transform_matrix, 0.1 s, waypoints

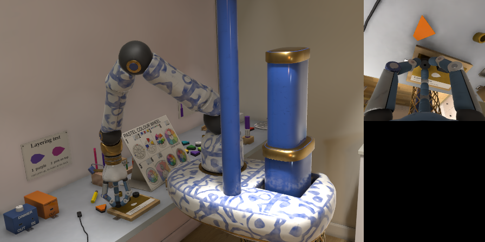R 388 185 40, 0 1 -100, -19 -98 -1, 20, tips 0 -17 146, 17 9 146, -15 10 147. Base. Camera -542 996 644, 59 -77 -26, -80 -59 -6
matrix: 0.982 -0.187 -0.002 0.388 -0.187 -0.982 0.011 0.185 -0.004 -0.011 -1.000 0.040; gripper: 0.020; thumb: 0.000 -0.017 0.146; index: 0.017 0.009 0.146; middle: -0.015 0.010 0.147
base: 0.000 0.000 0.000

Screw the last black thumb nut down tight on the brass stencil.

matrix: 0.803 -0.596 -0.006 0.388 -0.596 -0.803 0.008 0.185 -0.010 -0.003 -1.000 0.040; gripper: 0.006; thumb: 0.000 -0.007 0.141; index: 0.004 0.002 0.139; middle: -0.001 0.002 0.139
